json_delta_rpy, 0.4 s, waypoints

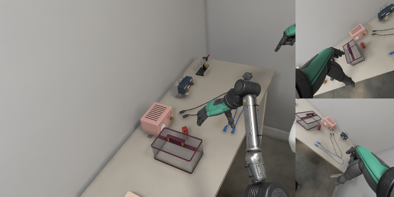R 365 -373 364, 0 0 -100, 100 0 0, 72, tips 15 -12 123, 16 105 124, 6 44 74, -10 40 67, -21 39 60. L 563 47 280, 0 0 -100, -100 0 0, 96, tips 15 12 123, 21 -106 124, 4 -106 125, -13 -107 122, -28 -104 102. Base. Camera 336 784 1053, 45 -64 -62, -88 -45 -17

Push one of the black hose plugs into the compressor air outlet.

{"right": {"position": {"x": 1.5, "y": 2.0, "z": 0.2}, "rotation": {"roll": -0.2, "pitch": 0.1, "yaw": 0.0}, "thumb": {"thumb_x": -0.2, "thumb_y": 0.3, "thumb_z": 0.1}, "index": {"index_x": 0.1, "index_y": 0.2, "index_z": 0.4}, "middle": {"middle_x": 0.0, "middle_y": 0.0, "middle_z": -0.2}, "ring": {"ring_x": 0.0, "ring_y": 0.0, "ring_z": -0.6}, "little": {"little_x": 0.5, "little_y": -0.2, "little_z": -0.2}}, "left": {"position": {"x": 0.8, "y": 1.9, "z": -0.4}, "rotation": {"roll": -0.1, "pitch": 0.0, "yaw": 0.0}}, "base": {"forward": 31.4, "left": 42.5, "turn_left": -1.1}}
